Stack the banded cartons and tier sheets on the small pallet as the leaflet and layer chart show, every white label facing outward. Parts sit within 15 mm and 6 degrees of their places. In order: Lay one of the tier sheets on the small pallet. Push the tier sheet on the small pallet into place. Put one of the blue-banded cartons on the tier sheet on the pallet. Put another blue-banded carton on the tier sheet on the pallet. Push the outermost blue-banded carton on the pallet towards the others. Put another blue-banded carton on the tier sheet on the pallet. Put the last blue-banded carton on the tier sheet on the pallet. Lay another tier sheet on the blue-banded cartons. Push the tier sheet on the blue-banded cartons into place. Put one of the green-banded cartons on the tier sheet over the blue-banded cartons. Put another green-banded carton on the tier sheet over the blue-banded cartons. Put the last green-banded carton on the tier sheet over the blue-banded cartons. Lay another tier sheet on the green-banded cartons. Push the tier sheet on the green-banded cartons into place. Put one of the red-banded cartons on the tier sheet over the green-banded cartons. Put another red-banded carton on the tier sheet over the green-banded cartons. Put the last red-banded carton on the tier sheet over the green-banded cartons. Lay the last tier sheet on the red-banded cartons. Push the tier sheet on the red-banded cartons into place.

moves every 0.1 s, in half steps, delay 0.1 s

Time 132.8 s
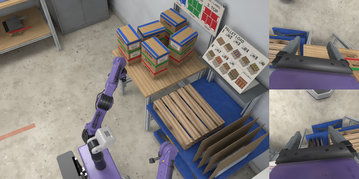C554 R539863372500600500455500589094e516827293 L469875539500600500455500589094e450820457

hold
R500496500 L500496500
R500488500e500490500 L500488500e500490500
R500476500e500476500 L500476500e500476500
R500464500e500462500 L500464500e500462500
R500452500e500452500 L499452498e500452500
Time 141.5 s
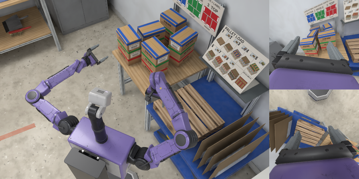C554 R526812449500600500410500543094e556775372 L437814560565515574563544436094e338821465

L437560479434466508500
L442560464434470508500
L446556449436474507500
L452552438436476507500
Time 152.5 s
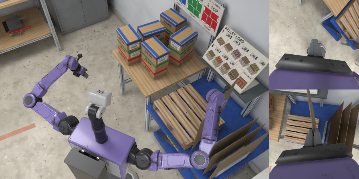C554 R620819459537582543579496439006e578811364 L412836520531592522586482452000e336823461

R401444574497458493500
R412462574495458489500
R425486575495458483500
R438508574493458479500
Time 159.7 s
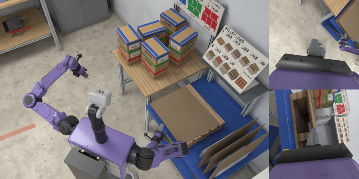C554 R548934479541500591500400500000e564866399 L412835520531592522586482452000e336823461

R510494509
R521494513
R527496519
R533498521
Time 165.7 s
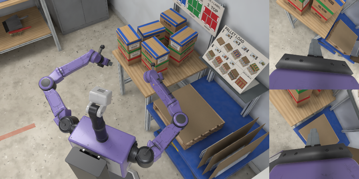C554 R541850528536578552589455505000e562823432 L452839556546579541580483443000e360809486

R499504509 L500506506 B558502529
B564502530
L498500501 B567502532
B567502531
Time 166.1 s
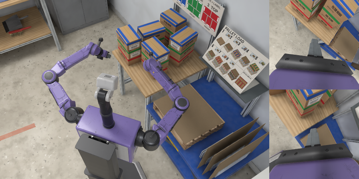C554 R538850558532578554588455513000e567823465 L446840579543579544585482450000e361809502

B565502531
B559502528
B550501523
B539501518
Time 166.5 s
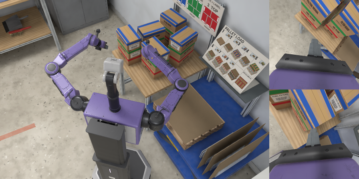C554 R532851590527578556587455521000e569823497 L439841603539579547589482457000e361809517

R501496493 L501496493 B527501512
B514500506
R501496493 B508500494
B513500481
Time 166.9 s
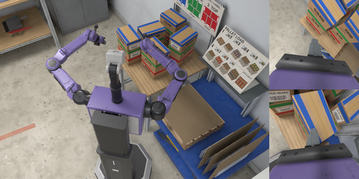C554 R530851601525578557586455523000e570823506 L436841611537579548590482460000e361809523

B525499465
R507506506 L508504508 B538499449
R511510511498502501500 L512508512 B547498437
B554497429
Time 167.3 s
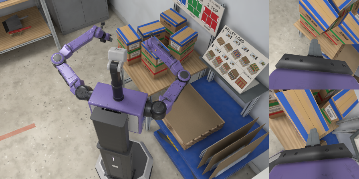C554 R549850603531578555588455514000e581823506 L457840623543579544585482450000e376809548

R506500498 L506500500 B557496424
B557496424
B554496428
B550497435
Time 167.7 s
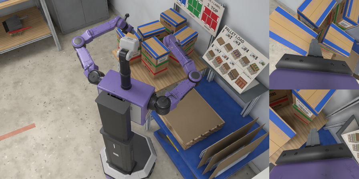C554 R590850604542578546589455494000e599823501 L505841643551579534572482433000e409808587

B542498446
B532499459
R495496498 L494494496 B519499474
R492494497 L491494495
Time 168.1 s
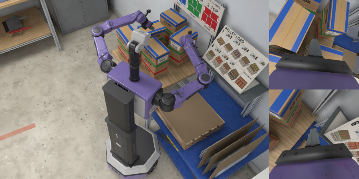C554 R617851600548578539588455482000e610823497 L538841651555579526562482424000e431808606

R491494499 L488494496
L490496498
hold
hold
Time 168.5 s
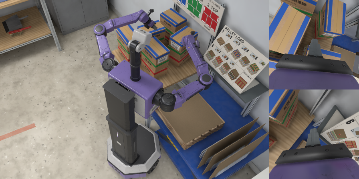C554 R617850599549578539587455481000e610823498 L538840651555579526562482423000e431809606

L504502500
hold
hold
hold
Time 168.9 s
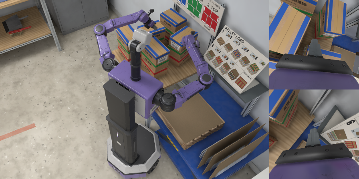C554 R617850599549578539587455481000e610823498 L539840651555579526562482423000e431809606

hold
hold
hold
hold
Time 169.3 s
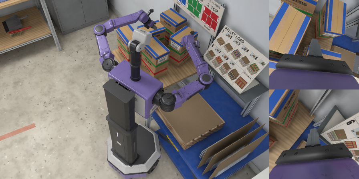C554 R617850600549578539587455481000e610823498 L539840651555579526562482423000e431809606

Re499482498
Re497454493
Re494432490
Re488422488
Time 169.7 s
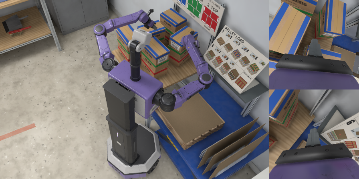C554 R617850600549578539587455481000e609817497 L539840651555579526562482423000e431809606

Re483420490
Re477420492
Re470418495
Re464420498
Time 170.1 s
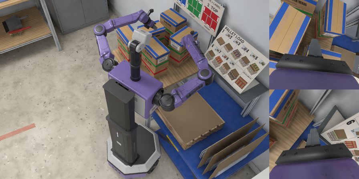C554 R617850600549578539587455481000e606804496 L539840651555579526562482423000e431809606

Re456420499
Re460436502
hold
hold
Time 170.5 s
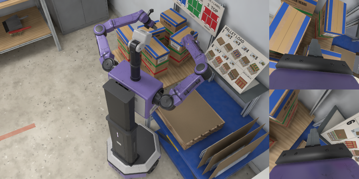C554 R617850600549578539587455481000e599793496 L539840651555579526562482423000e431809606

hold
hold
hold
hold
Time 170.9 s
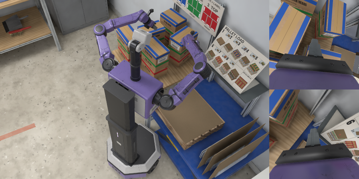C554 R617850600549578539587455481000e599793496 L539840651555579526562482423000e431809606

R500498504502502504500 L505500502
R500498511503504507500 L513502505501500497500
R501496523509506516500 L529502512503502497500
R500496537512510523500 L544504518506502493500
R498494548519512531500 L558506526508504492500
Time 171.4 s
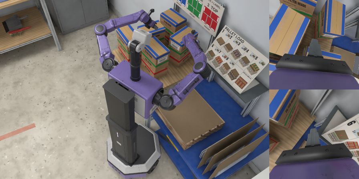C554 R617850603544580541590462476000e599795497 L543841653557578527561482423000e434808607

R498494557524514536500 L571508529510504492500
R496492564529514538500 L577508533509504490500
R497492566531512537500 L581508533509504490500
R496490569534512534500 L582508535510504487500
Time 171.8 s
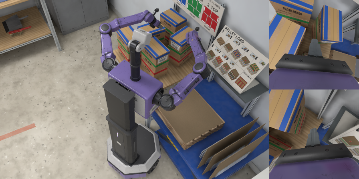C554 R617849613531581549593486465000e600801502 L555842658561574529558483420000e444809609

R497490571537510532500 L584508534510504487500
R498490572540510529500 L584508536510504487500
R497490575541508526500 L587508537510504487500
R497492575544508523500 L590510538512504486500
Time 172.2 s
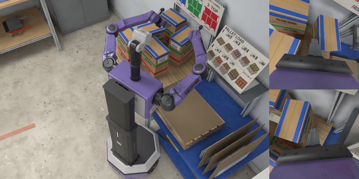C554 R616847625521574564591510459000e601808505 L569843664567568531555483418000e457811610

R497494575544506518500 L590512538512504486500
R498500568540504514500 L581516533511504489500
R498506557534502510500 L568518528509504490500
R496510538526502504500 L545518520
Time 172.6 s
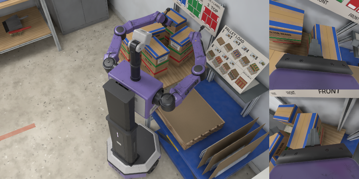C554 R616847636517559579588527461000e600816509 L583846669571562532552484416000e471816609

R497512523516502502500 L527516513
R496508510 L511510506
hold
L500502500502500499500
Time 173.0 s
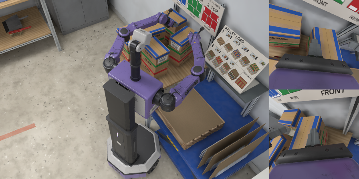C554 R616849639517554582587531462000e600818510 L586848671573560533551485415000e475819608

hold
L500500500
hold
R499504498 L500504500
R499514498 L499516498
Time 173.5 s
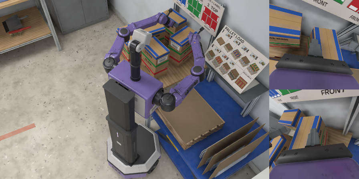C554 R616849639517554582587531462000e600818510 L586848671573560533551485415000e475819608

R498536496502500499500 L498536496
R498558496 L496560495502498499500
R497574497 L498574494
R494578500 L501578493
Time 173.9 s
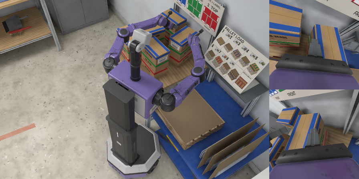C554 R615857639517553583587531462000e601821509 L586857670573560534552486416000e473822609

R493564505 L505562491
R492542506 L505544491
R489520511 L510522487
R481508517 L517508478
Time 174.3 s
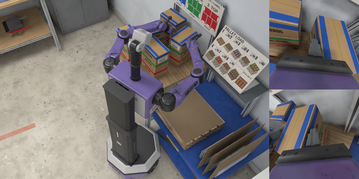C554 R614865639517553583587531462000e600825510 L586865669573559534552485416000e473825610

R478502520 L520502476
L519498479
R484500518
R484500518503496501500
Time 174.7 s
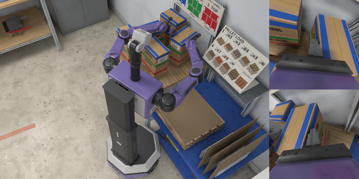C554 R614866640519554582587530460000e599825512 L587865668571560537554487417000e474824609

hold
hold
R480492515 L517490478
R479478513 L516478476
R475452508 L512450471
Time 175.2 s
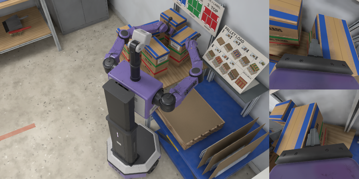C554 R614866640519554582587530460000e599825512 L587865668571560537554487417000e474824609

R468422502 L507420465
R462386492 L499386457
R456364484 L496366450
R456358482 L496358450
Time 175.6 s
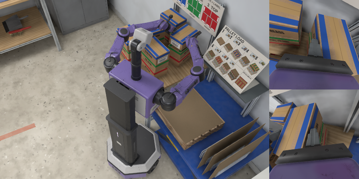C554 R613856640519556581587529459000e600818510 L586856667570561537555487417000e471817609

R459362485 L498362453
R466374480 L502374447
R470388469 L505388435500506494500
R480414446506494500500 L512414408499504492500
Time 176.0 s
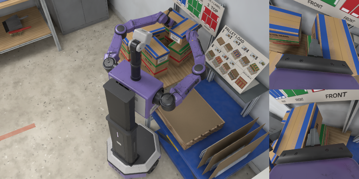C554 R610837635519556581587529459000e601808505 L583837663570562537555487417000e468808608

R491442421504492498500 L520440386500500494500
R503472399503492497500 L528472360500498494500
R513492386501492497500 L536492348500496494500
R517504380501492497500 L540504340500496494500
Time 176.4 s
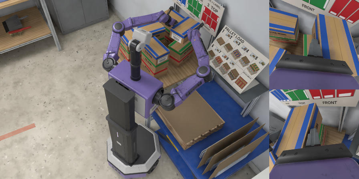C554 R612830621520556580588527460000e608804490 L584830649568562539558487420000e465801606

R518508378501492497500 L539506339500496494500
R513508386501492497500 L534504347500498494500
R508504399501492497500 L529500362501498491500
R502500426 L524496390501500491500
